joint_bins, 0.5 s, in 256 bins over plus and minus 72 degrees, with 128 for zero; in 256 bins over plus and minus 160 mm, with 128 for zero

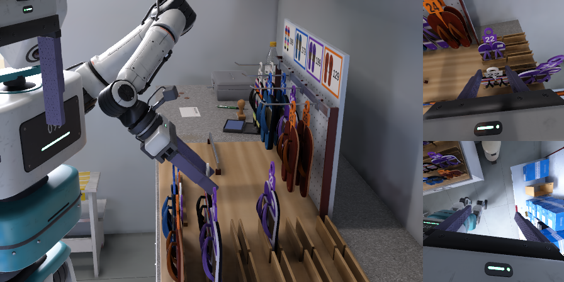R joints -2 140 39 86 -35 115 -151, 311 -312 1345, 0 0 -100, 0 -100 0, 128. L joints 131 21 -111 133 -99 90 129, 425 131 1096, 65 27 -71, 37 -93 0, 68. Torso joints 392. Base. Camera 702 -836 1572, -25 90 -36, 96 28 1

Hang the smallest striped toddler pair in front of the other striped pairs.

128 128 128 128 128 128 128 255 128 128 128 128 128 128 128 91 128 128 128 128
